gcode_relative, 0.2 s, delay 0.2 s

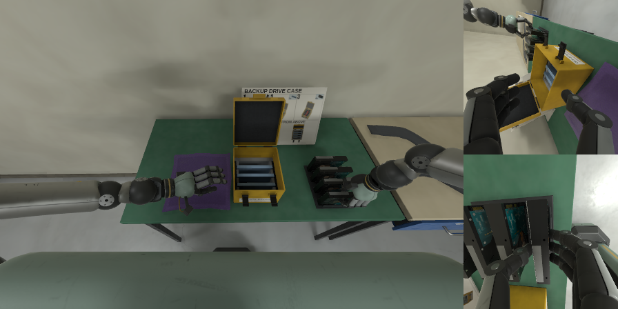R 380 -461 904, 12 -1 -99, -99 -2 -12, 21, tips 0 -19 144, 23 20 146, 0 19 146, -23 19 146. L 384 53 1008, 29 -88 -38, -12 36 -92, 69, tips 0 44 145, 23 -43 146, 0 -43 147, -23 -43 146. Base. Head 0 55. Camera 126 -1 1554, 57 0 -82, 0 -100 0

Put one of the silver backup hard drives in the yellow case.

T1 G91 G1 X0.3 Y5.7 Z33.9 A0.0 B0.0 C0.0 S5.4
T2 G91 G1 X0.0 Y0.0 Z0.0 A0.0 B0.0 C0.0 S69.3
